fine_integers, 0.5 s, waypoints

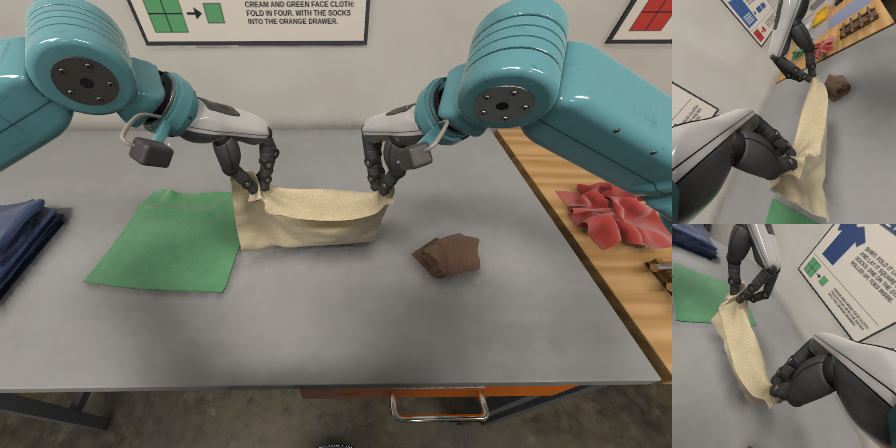R 489 -64 1039, 4 2 -100, 85 53 4, 0, tips 15 36 125, 21 48 125, 5 50 126. L 488 118 1039, 3 -2 -100, -68 73 -3, 2, tips 16 -40 124, 21 -55 127, 4 -59 123. Base. Head 0 49. Camera 163 0 1318, 66 0 -75, 0 -100 0
48897,-6391,103932,15141,27232,494,0,1540,3616,12458,2113,4786,12486,503,4967,12570,48816,11818,103873,-11404,29085,-474,169,1576,-4006,12417,2140,-5480,12678,414,-5871,12251,0,0,0,14,8498

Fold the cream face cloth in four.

48972,-6396,108545,15198,27266,447,0,2049,7610,10327,1771,2188,10955,494,3530,11690,48793,11816,108473,-11431,29135,-418,36,1989,-7705,10251,1850,-2450,11062,444,-5290,11983,-11,-61,-1,17,8497
